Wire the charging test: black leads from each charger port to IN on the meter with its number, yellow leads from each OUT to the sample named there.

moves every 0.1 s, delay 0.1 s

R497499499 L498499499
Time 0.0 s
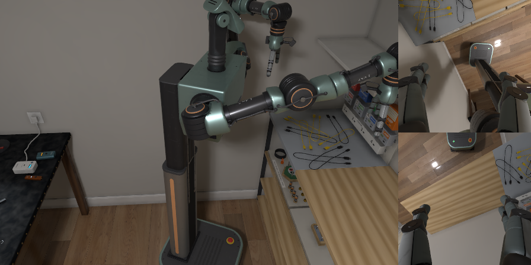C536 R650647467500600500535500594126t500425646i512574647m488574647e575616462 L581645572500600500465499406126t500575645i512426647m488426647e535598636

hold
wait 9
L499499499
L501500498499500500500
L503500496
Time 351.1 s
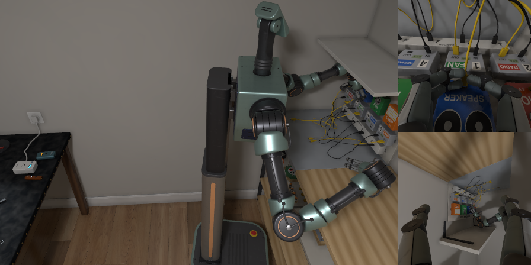C536 R660700464537558573411500546126t500425646i512574647m488574647e570705406 L724721628545589502494500600004t500512630i512493630m488489632e623693616

L503493500
L504492500
hold
L505491500
L505492500
L506492500
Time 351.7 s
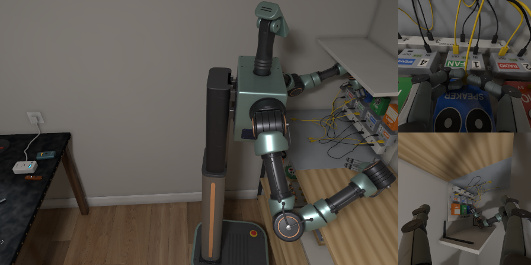C536 R660700464537558573411500546126t500425646i512574647m488574647e570705406 L724720628545589502494500600004t500512630i512493630m488490632e624692616

hold
hold
hold
L505493500
L506493500
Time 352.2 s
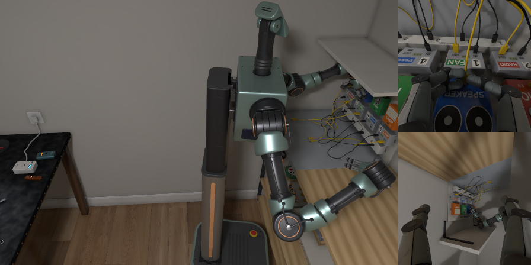C536 R660700464537558573411500546126t500425646i512574647m488574647e571705406 L725719628545589502494500600004t500512630i512493630m488490632e624692616

L506493500
L506493500
hold
hold
L503495500
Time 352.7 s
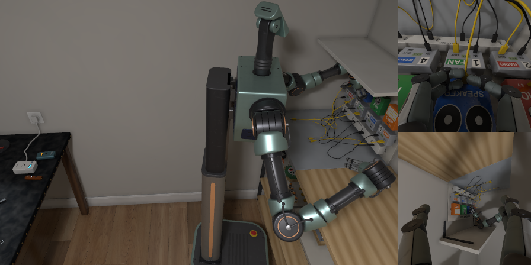C536 R660700464537558573411500546126t500425646i512574647m488574647e571705406 L725719628544590502494500600004t500512630i512493630m488490632e625692615

L501496500t500480485i500516490m500519487
Lt500485489i500510493m500513490
Lt500496497i500499498m500502496
L501496499t500505500i500491500m500494498
Lt500506501i500490501m500493499
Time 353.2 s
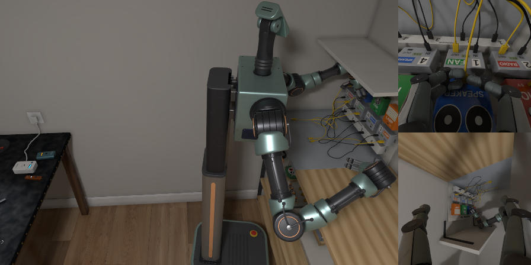C536 R660700464537558573411500546126t500425646i512574647m488574647e570705406 L725719628546589503495500600008t500514629i512490628m488487630e624692616

Lt500507501i500490502m500493500
Lt500503500i500492502m500497500
Li500498501m500499500
L496498500t500501500i500499500m500498500
L487499499
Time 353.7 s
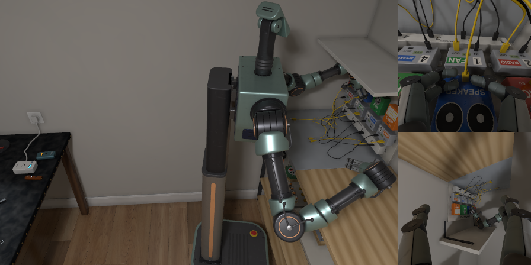C536 R660700464537558573411500546126t500425646i512574647m488574647e570705405 L725718628546589503494500600019t500519629i512482631m488483630e624692616

L476501498t500501500
L461504497
L451506496
L445511496500493501500
L446513496499483502500
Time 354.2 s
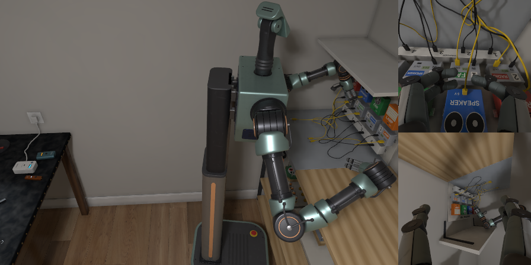C536 R660700464537558573411500545126t500425646i512574647m488574647e570705405 L706721626546589505491499600021t500520629i512481630m488481630e605698629

L452515497499472503500
L462515500498464504500
L469516504497461504500
L471516508497460504500
L472517511497460503500
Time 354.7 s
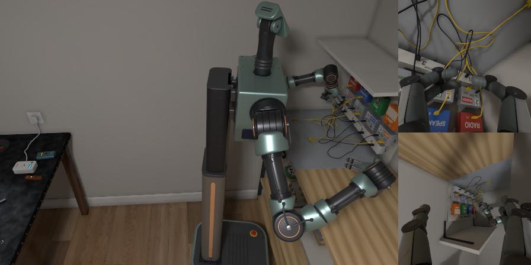C536 R660700464537558573411500546126t500425646i512574647m488574647e571705406 L686730627531592525436500577021t500520629i512481630m488481630e595702630

L473516513496460503500
L475517513496460503500
L477517513495459502500
L479516513495460501500
L478515514495461501500
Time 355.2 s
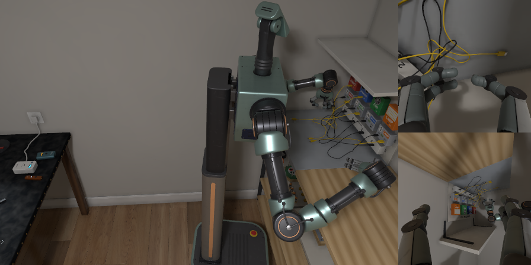C536 R660700464537558573411500546126t500425646i512574647m488574647e570705406 L673739634505595531401501515021t500520629i512481630m488481630e594704629

L478515513495461500500
L478514513495460499500
L478513513495461498500
L478513513495460498500
L479514513495460497500
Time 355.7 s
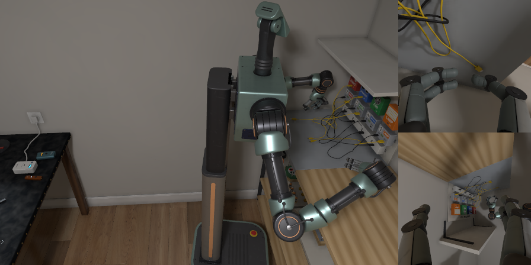C536 R660700464537558573411500546126t500425646i512574647m488574647e570705406 L662747641488597520415500447021t500520629i512481630m488481630e590698636

L479514513496461496500
L478514513497460495500
L478515511497461495500
L480516510497466494500
L484516508498473495500
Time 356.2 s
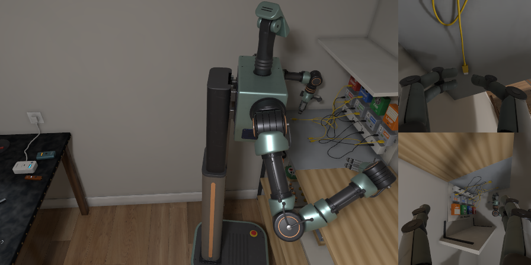C536 R660700464537558573411500546126t500425646i512574647m488574647e570705406 L651756646487599505467500406021t500520629i512481630m488481630e580685647

L489516505498483496500
L493515502499491497500
L497509501500497498500
L498503500
hold
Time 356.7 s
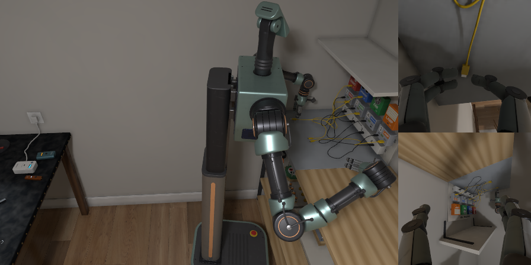C536 R660700464537558573411500546126t500425646i512574647m488574647e571705406 L648762648491600502484500401021t500520629i512481630m488481630e577683649

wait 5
L499499499
hold
L499499498
hold
hold
hold
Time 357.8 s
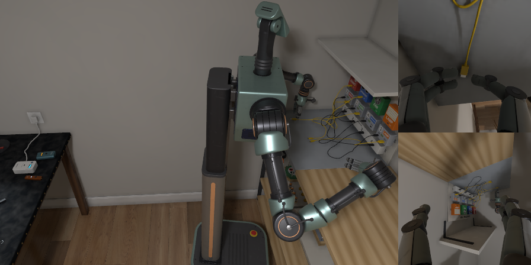C536 R660700464537558573411500546126t500425646i512574647m488574647e571705406 L648762648491600502483500401021t500520629i512481630m488481630e577683649

L500506499499504497500
L500514498499507494500
L499518498499508494500
L499517499499507495500
L499513499499504497500
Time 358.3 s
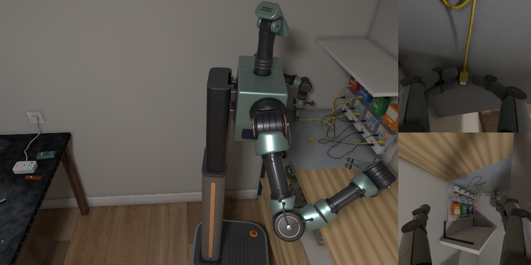C536 R660700464537558573411500546126t500425646i512574647m488574647e571705406 L649769647499600501474500404021t500520629i512481630m488481630e574685648

L499509499
hold
L499501500
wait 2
L499499501
Lt500495500i500504500m500504500
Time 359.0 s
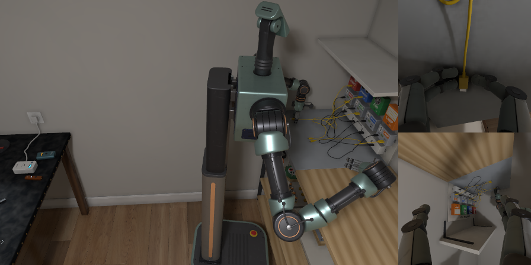C536 R660700464537558573411500546126t500425646i512574647m488574647e571705406 L649771647500600500473500404021t500520629i512481630m488481630e574687647

Li500505500m500505500
Lt500495500i500505500
L499498500t500497500i500505500m500505500
Lt500502500i500505500m500499500
L499499500i500505500m500499500
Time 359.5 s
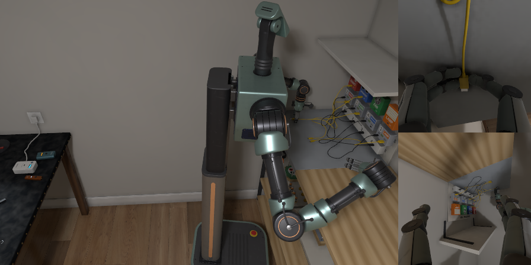C536 R660700464537558573411500546126t500425646i512574647m488574647e571705406 L649771647500600500473500404011t500515630i512487631m488485631e574687647

Li500505500
Li500505500
Li500505500
Lt500493497i500504498m500505498
Lt500488494i500507495m500509496
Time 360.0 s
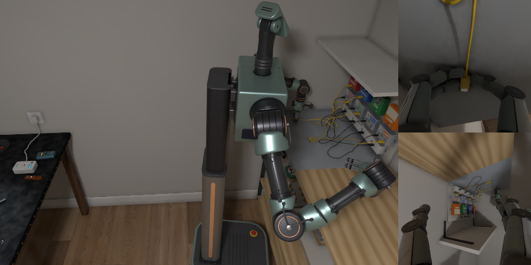C536 R660700464537558573411500546126t500425646i512574647m488574647e571705406 L649771647500600500473500404012t500518630i512493631m488484631e574687647

Lt500486493i500509494m500511495
Lt500486492i500511493m500511494
Lt500486492m500512494
hold
Lt500486492i500512493
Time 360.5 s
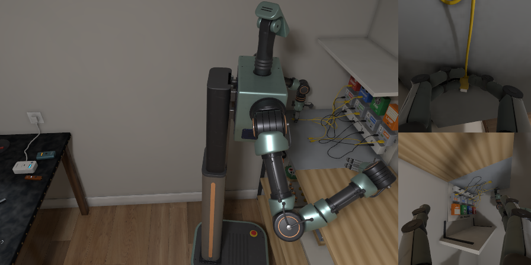C536 R660700464537558573411500546126t500425646i512574647m488574647e571705406 L649771647500600500473500404007t500514629i512493631m488486630e574687647

hold
L499497500
L500487499501502501500
L501475496501506503500
L508463491501516504500
L516458485502526504500
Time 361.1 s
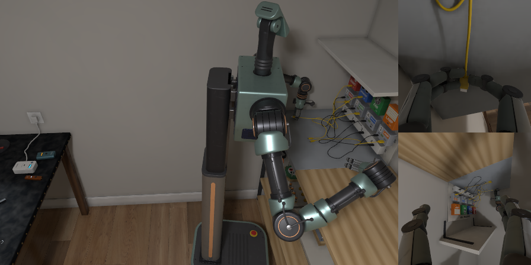C536 R660700464537558573411500546126t500425646i512574647m488574647e571705406 L650763646497600501463500407007t500514629i512493631m488486630e576683649

L520460479504535503500
L520467475506540503500t500485491i500513492m500513493
L520473473507542502500
L519478472507541500500
L518481472507541498500
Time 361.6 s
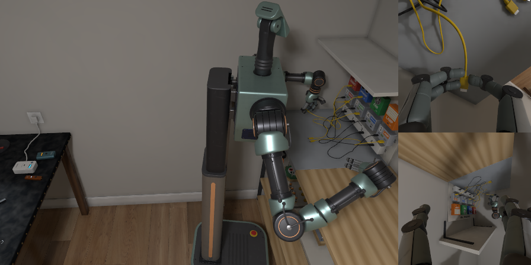C536 R660700464537558573411500546126t500425646i512574647m488574647e571705406 L661747634498599514412505452007t500513629i512493631m488486630e584694641

L519483471506542497500t500486492m500513494
L519485471504542498500t500485491m500513493
L520486469502543498500
L520487469501543498500
L520488469500544498500t500486491m500513493
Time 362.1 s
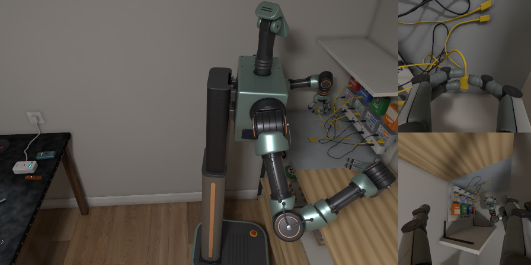C536 R660700464537558573411500546126t500425646i512574647m488574647e570705406 L673739619515598515404510525007t500513629i512493631m488486630e590704630

L522489468500544498500
L524491468500543499500
L527493467500542500500
L531494466500542501500
L537495465501542501500
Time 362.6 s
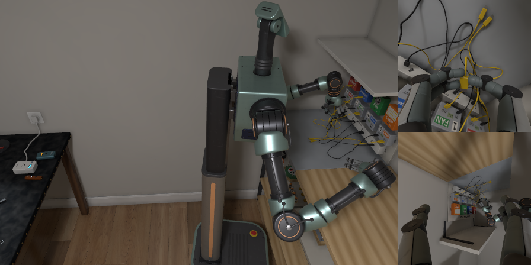C536 R660700464537558573411500546126t500425646i512574647m488574647e570705406 L687735602521598500448512585007t500513629i512493631m488486630e603710614

L543497465502540501500t500485491
L549502471503528502500t500483489i500515490m500515492
L553507477504517502500t500481487i500517489m500517490
L549513487503508502500
L542517495502503501500
